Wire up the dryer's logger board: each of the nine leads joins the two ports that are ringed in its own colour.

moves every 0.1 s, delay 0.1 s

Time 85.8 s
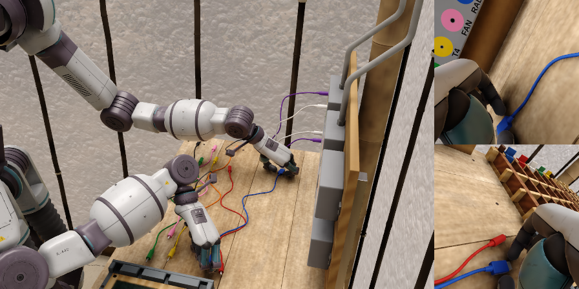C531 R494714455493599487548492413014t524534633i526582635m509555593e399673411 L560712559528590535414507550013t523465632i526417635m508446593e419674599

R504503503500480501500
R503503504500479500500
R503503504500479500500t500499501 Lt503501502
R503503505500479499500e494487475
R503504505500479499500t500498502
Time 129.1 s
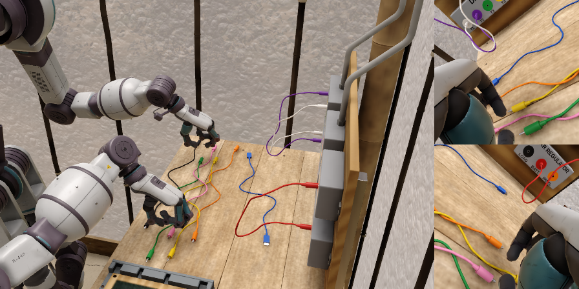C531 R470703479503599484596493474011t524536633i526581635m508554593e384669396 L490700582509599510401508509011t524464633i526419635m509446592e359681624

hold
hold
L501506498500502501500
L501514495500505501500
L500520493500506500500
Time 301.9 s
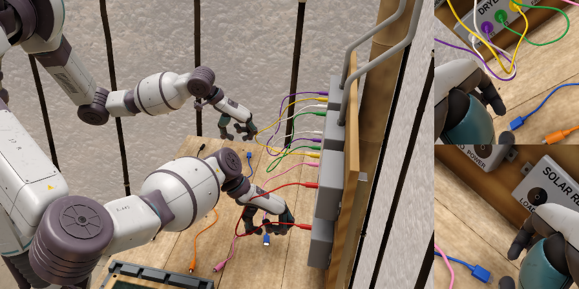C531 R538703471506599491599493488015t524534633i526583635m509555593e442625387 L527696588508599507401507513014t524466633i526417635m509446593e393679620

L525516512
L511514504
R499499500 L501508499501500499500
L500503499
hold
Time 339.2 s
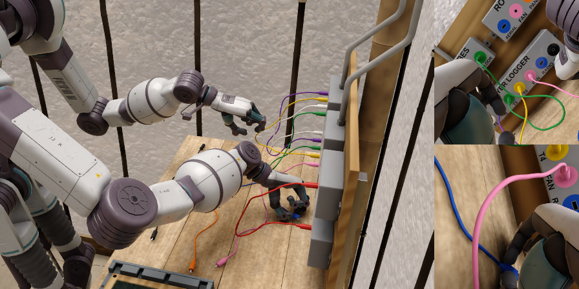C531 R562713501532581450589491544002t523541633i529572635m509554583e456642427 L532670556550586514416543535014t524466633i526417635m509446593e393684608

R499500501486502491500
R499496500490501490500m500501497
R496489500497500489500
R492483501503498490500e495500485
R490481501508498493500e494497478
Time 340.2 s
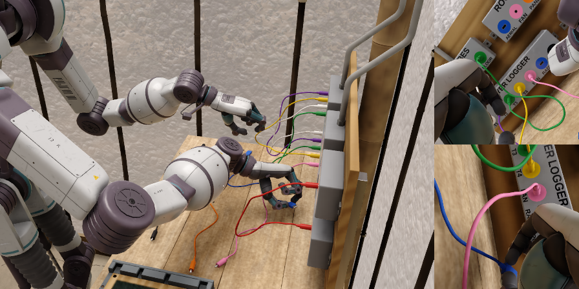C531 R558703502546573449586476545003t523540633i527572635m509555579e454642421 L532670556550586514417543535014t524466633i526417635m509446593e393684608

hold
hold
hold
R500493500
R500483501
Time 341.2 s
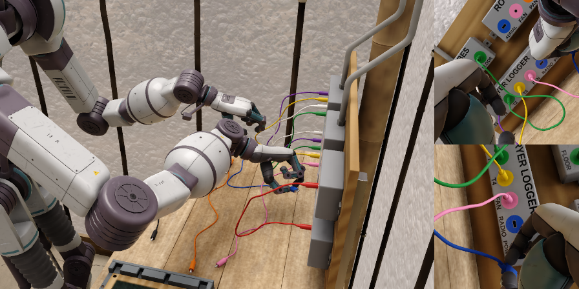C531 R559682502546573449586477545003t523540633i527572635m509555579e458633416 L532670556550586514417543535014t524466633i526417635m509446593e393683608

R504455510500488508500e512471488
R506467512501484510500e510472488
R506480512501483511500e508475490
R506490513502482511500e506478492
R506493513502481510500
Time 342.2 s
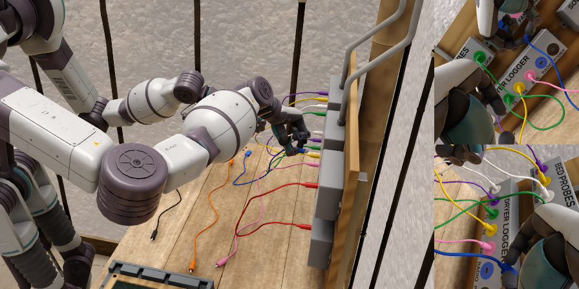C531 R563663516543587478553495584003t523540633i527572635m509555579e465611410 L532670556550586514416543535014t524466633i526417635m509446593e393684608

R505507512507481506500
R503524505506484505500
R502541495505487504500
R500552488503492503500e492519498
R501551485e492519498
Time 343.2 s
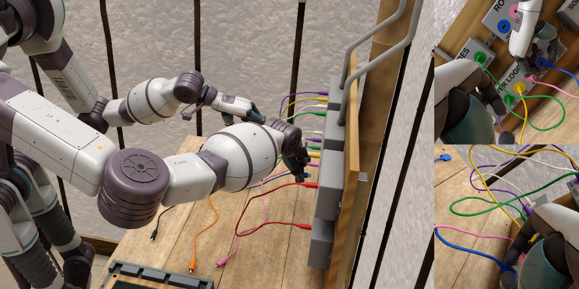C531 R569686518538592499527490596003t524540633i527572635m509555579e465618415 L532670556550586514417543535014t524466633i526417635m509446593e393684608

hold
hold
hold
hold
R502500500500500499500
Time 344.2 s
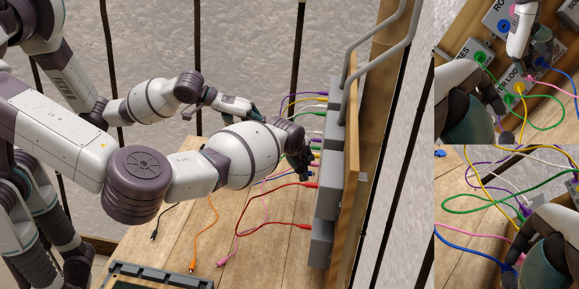C531 R571685518541591499527489596003t524540633i527572635m509555579e465618416 L532670556550586514417543535014t524466633i526417635m509446593e393684608

hold
hold
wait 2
R501500500
R502500500
R502500500
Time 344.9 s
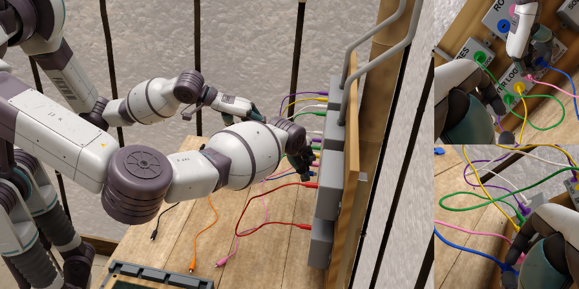C531 R572685518541591499527489596003t524540633i527572635m509555579e466618416 L532670556550586514416543535014t524466633i526417635m509446593e393684608

R502500500
hold
R501500500
R501500499
hold
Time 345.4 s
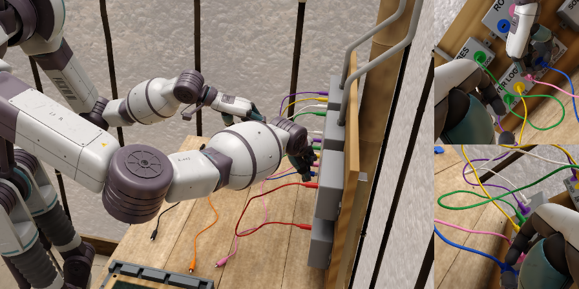C531 R573685518541591499527489596003t524540633i527572635m509555579e466618416 L532670556550586514417543535014t524466633i526417635m509446593e393684608

hold
R501500500
hold
hold
R501500500
R502500500
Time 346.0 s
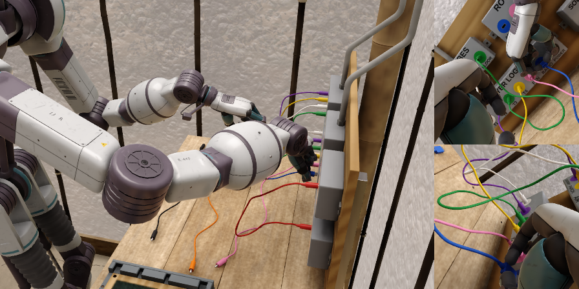C531 R573685518541591499527489596003t524540633i527572635m509555579e466618416 L532670556550586514417543535014t524466633i526417635m509446593e393684608

hold
hold
hold
R500500500
R499500500
R498500500
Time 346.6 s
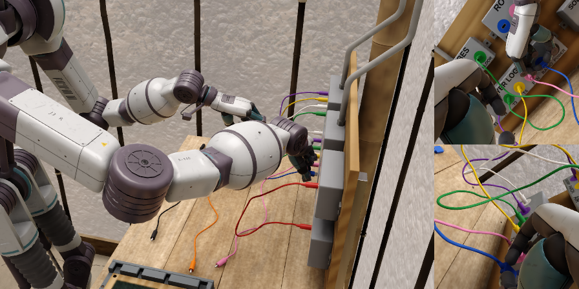C531 R573685518541591499527489596003t524540633i527572635m509555579e466618416 L532670556550586514417543535014t524466633i526417635m509446593e393684608

R497500501
hold
hold
hold
hold
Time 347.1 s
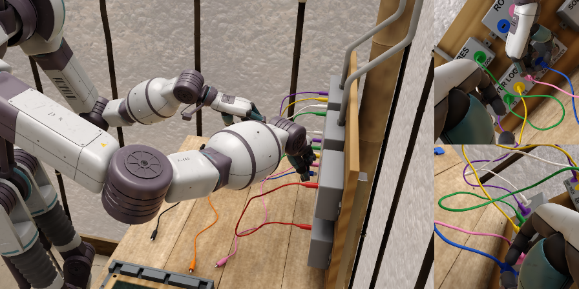C531 R572685518541591499527489596003t524540633i527572635m509555579e466618416 L532670556549586514416543535014t524466633i526417635m509446593e393684608

R500500500498499501500
R500500500497498501500
R501500500497498502500
R500501500498498502500
R501501500
R501500500499499500500
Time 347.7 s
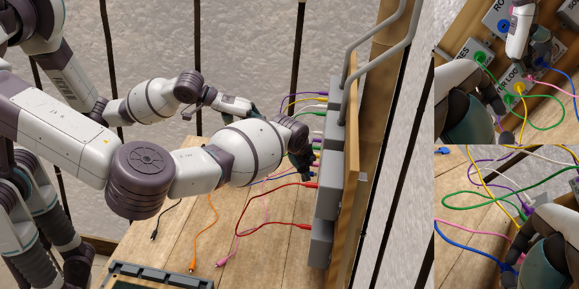C531 R572685518539592496524493597003t524540633i527572635m509555579e467617418 L532670556549586514416543535014t524466633i526417635m509446593e393684608

R501500500
R501500500
R502500499
hold
R502500499
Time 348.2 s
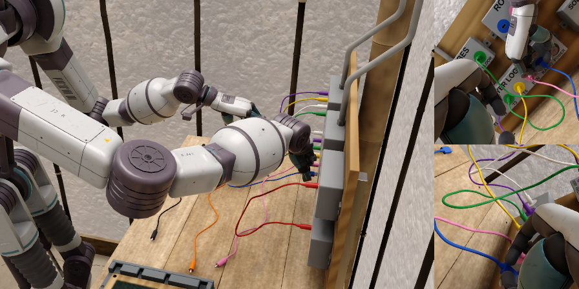C531 R573685518539592496524494597003t524540633i527572635m509555579e467616418 L532670556550586514416543535014t524466633i526417635m509446593e393684608

hold
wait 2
R500500500
R499500500
R499501500
hold
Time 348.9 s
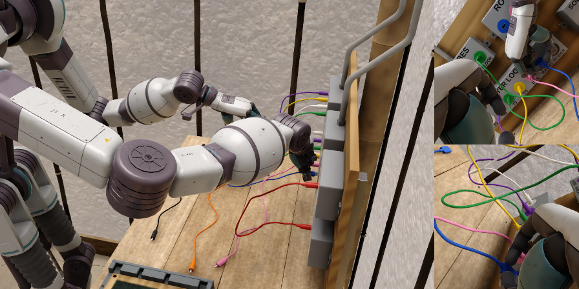C531 R573685518539592496524494597003t524540633i527572635m509555579e467617418 L532670556550586514417543535014t524466633i526417635m509446593e393684608

R500501500
hold
R501501500
R502501500
R502500499
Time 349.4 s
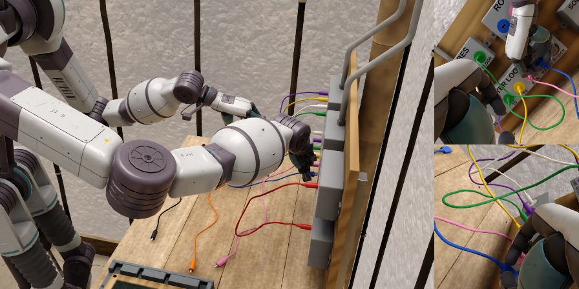C531 R573685518539592496524494597003t524540633i527572635m509555579e467617419 L532670556550586514416543535014t524466633i526417635m509446593e393684608

R502500499
hold
hold
hold
hold
hold
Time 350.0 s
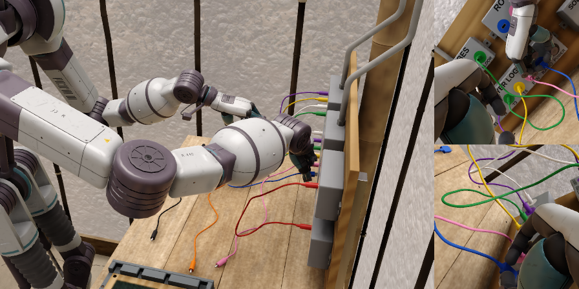C531 R573685518539592496524494597003t525540633i527572635m509555579e467617419 L532670556550586514417543535014t524466633i526417635m509446593e393684608

hold
R501499500
R501498500
hold
R502498499
R502497499
hold
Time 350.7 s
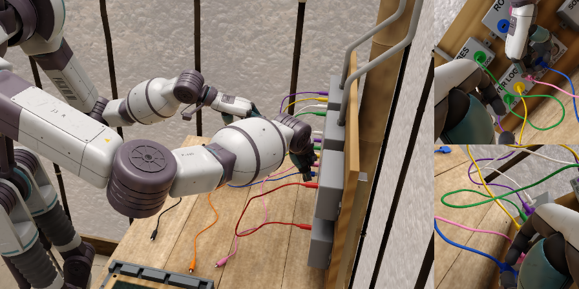C531 R573685518539592496524494597003t525540633i527572635m509555579e467617419 L532670556550586514417543535014t524466633i526417635m509446593e393684608

hold
hold
hold
hold
R499500500
R497500501
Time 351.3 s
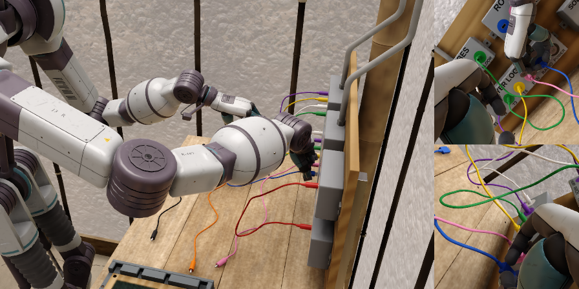C531 R573684518539592496524494597003t525540633i527571635m509555579e467616418 L532670556550586514417543535014t524466633i526417635m509446593e393684608

R496501501
R495501501e500497497
hold
hold
R500500501
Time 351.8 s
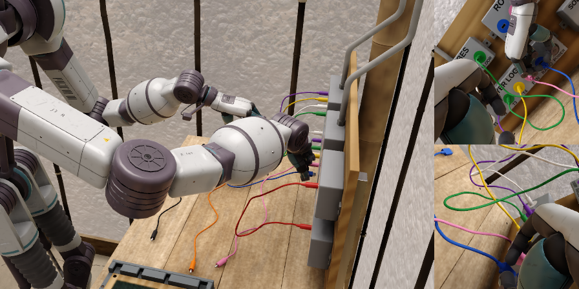C531 R572685518539592496524494597003t525540633i527571635m509555579e467616417 L532670556550586514417543535014t524466633i526417635m509446593e393684608

hold
hold
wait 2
R500499500
Rt501518491i503484491
hold
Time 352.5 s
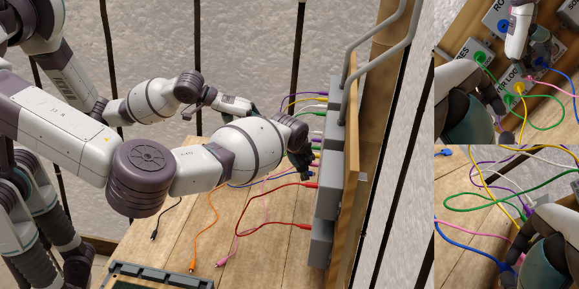C531 R572685518539592496524494597003t525540633i527572635m509555579e467616418 L532670556549586514416543535014t524466633i526417635m509446593e393684608

hold
hold
hold
R501500500499500501500
R503500500
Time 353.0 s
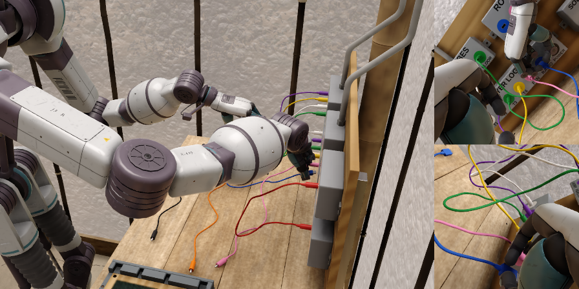C531 R572685518539592496524494597003t524540633i527572636m509555579e467615418 L532670556549586514416543535014t524466633i526417635m509446593e393684608

R503500500499500501500t502514493i503487492m500501499
R503500499t501510495i501490495m500501498
R502500499t501508496i501492496
R503499499
Rt501511495i502490494m500500501
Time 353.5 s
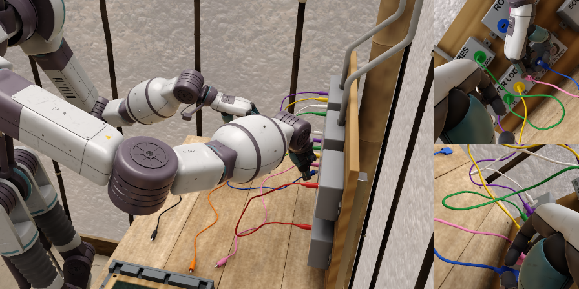C531 R573685518538592495524496597003t524540633i528572636m509556577e468615419 L532670556550586514417543535014t524466633i526417635m509446593e393684608

R502500499t501508496i501492495
R502501499
Ri501492496
R502500500
R502500500
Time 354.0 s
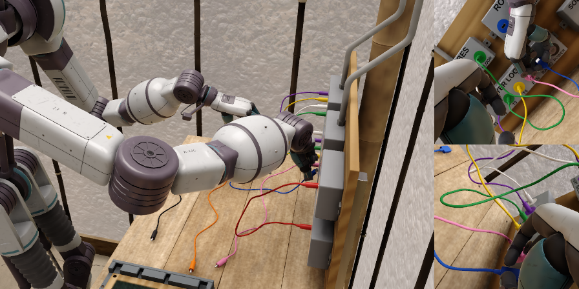C531 R574685518538592495524496597003t524540633i528572636m509556578e468615420 L532670556550586514416543535014t524466633i526417635m509446593e393684608

hold
hold
hold
R491499501
R481500502500502500500
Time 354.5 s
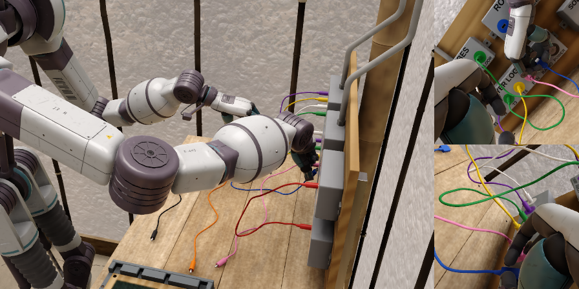C531 R573685518538592495524496597003t524540633i528572636m509556578e468615419 L532670556549586514416543535014t524466633i526417635m509446593e393684608

R472503500501508500500
R470506498503514500500t501509496i501491495
R476509496504518500500t501511495i501490494
R484510495504520501500t502512494i502488493
R490510496502521501500t503514493i503486492
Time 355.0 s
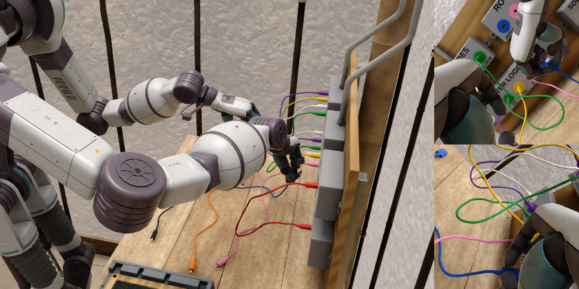C531 R561688516536593490546492588004t523540633i527572636m509556578e461621411 L532670556550586514417543535014t524466633i526417635m509446593e393684608

R490510498501521500500t503516492i503485491
R490510500500520499500t503518491i503483490
R489511501499521499500
R488514502498521500500e495521516
R487520504498520500500
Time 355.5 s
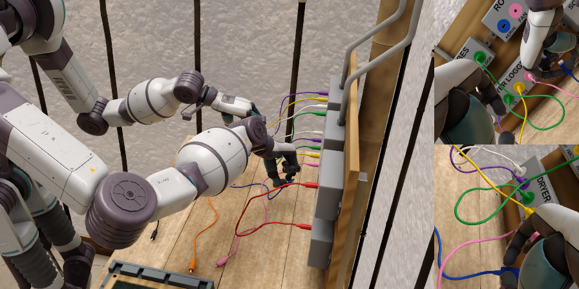C531 R556693516530593479574491566003t524540633i530571636m509556578e457634415 L532670556550586514416543535014t524466633i526417635m509446593e393684608

R490532503498515500500
R491543503498509500500t503519491i501482489
R494542501498504500500
R497532501499501500500e495512508
R499520501t503518491i502483490e498505505
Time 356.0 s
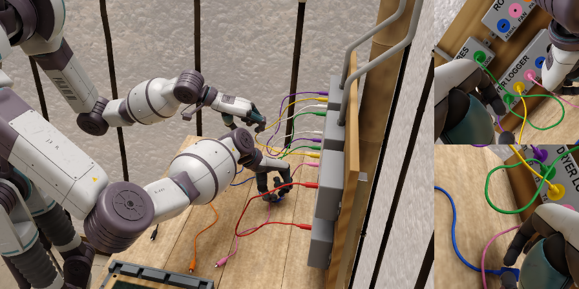C531 R552710516526592472584493554003t523540634i528571636m509556578e453644422 L532670556550586514417543535014t524466633i526417635m509446593e393684608

R499513500t503517492i502484491
Rt502513494i501488494m500500499
R499505500t502512495i497490495
Rt503514493i495489494
Rt504516493i500486492m500500501
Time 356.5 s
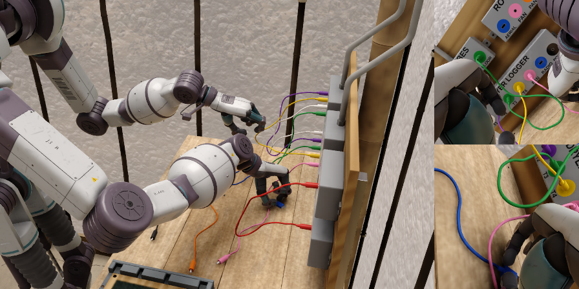C531 R551713517526593472583493555003t522540634i528571637m509556578e453644423 L532670556549586514416543535014t524466633i526417635m509446593e393684608

Rt504518492i502483490
Rt504519491i502482489
Rt504514493i501487491m500499503
Rt503503498i499499496m500500507
Rt503495500i498510499m500497510
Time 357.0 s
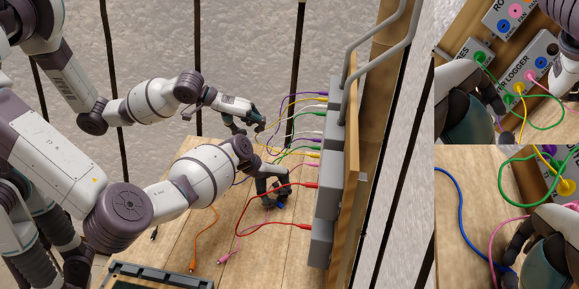C531 R552713517526593472583493555003t521541633i528571636m509556582e453644423 L532670556549586514416543535014t524466633i526417635m509446593e393684608

Rt503493500i498512499m500500508
Rt502492501i497512500m500500507
Ri498505500m500500505
Rt500498500
hold
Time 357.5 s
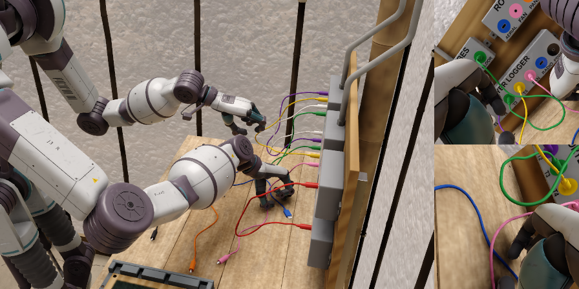C531 R552713516526592472583493555016t524533633i526584635m509554593e453645423 L532670556550586514417543535014t524466633i526417635m509446593e393684608

R500500500t500506498i501495498m500500498
Rt501511497i502491497m500499496
Rt501512496i502489496
Rt501507498i501494498m500500496
R500497500t500501500i500499500m500500496
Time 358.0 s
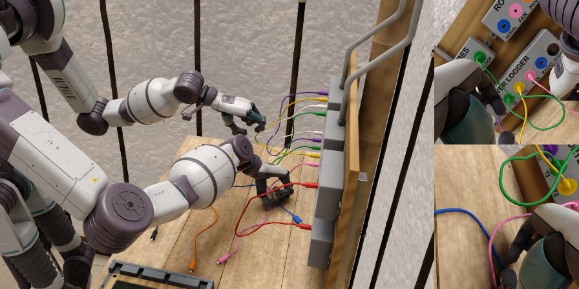C531 R552713516526592472583493555000t525545629i528573631m509553589e453644423 L532670556550586514417543535014t524466633i526417635m509446593e393684608

R500493500t499498502i499502502m500500496
R502484498m500500496
R503478495t499494503i499505503m500501506
R504477494t500491502i499507502m500501508
R503482495i499507502
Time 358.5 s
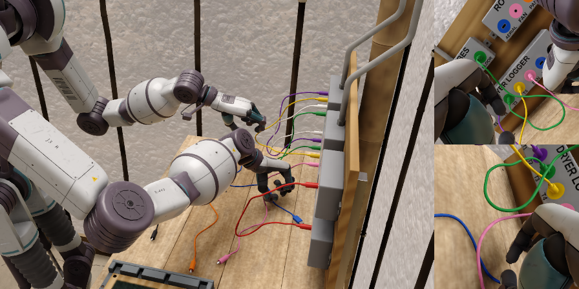C531 R553705515526592472583493555007t524539633i526578635m509554590e454642420 L532670556550586514417543535014t524466633i526417635m509446593e393684608

R502490497
hold
R500500500
hold
hold
R501498493500501497500
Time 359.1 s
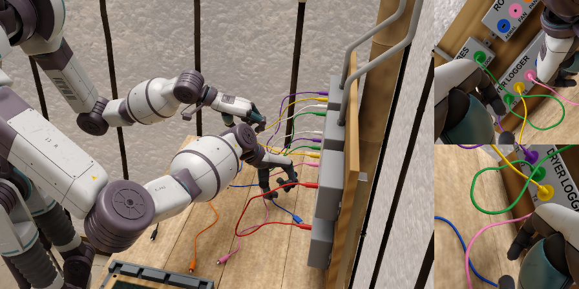C531 R553702514526592472583493555014t525534633i526582636m509554593e454640419 L532670556550586514417543535014t524466633i526417635m509446593e393684608

R502495485500503494500e494500487
R503491472500505490500e488501478
R505488464500506487500e483503474
R507495462500506486500e480507476
R509505468500505488500
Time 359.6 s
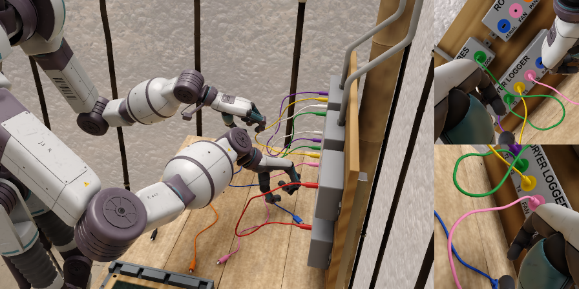C531 R555698503537588470585481549014t525534633i526583636m509554593e448642410 L532670556550586514417543535014t524466633i526417635m509446593e393683608

R508512481
R507512492499501497500
R504507499
R501504500
hold
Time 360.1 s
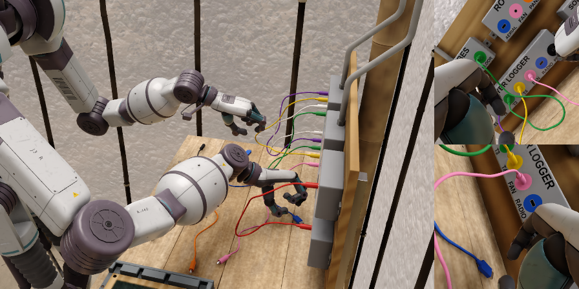C531 R559702496544584468585474546014t525534633i526583636m509554593e445644409 L532670556549586514416543535014t524466633i526417635m509446593e393684608

hold
R504506502502498504500
R508513504505495508500
R513519505507493511500
R514522505508493513500
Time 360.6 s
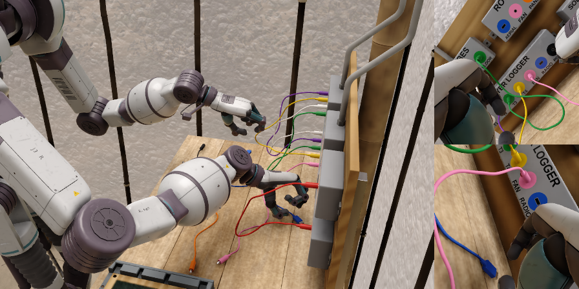C531 R560706497539588473584477549014t525534633i526583636m509554593e447642410 L532670556550586514417543535014t524466633i526417635m509446593e393684608

R511520503508496516500
R506515501507498516500e517483507
R502510500504499512500
R500508500502500508500
R499506500
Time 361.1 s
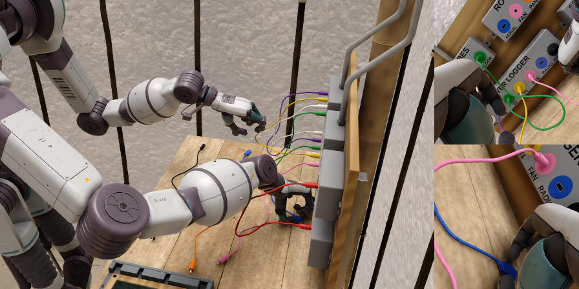C531 R564714498519597484585491552014t524534633i526583636m509554593e454636413 L532670556550586514417543535014t524466633i526417635m509446593e393683608

Rt500499501
hold
hold
Ri500499500
R499504500t500502501i500496500
R500503500t501504501i501495500
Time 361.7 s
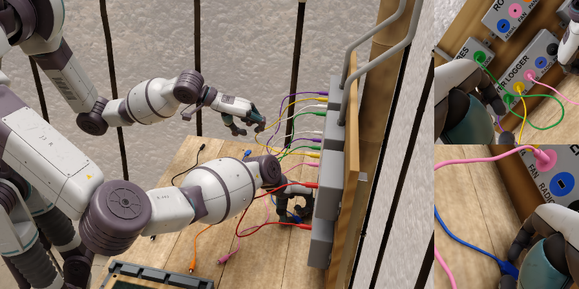C531 R563714498517597485586493551013t523535632i526582635m509554593e454636413 L532670556549586514416543535014t524466633i526417635m509446593e393684608

R500503500t501504501
Ri501495500
R500503500i500495500
hold
R500502500t500502500i500496500
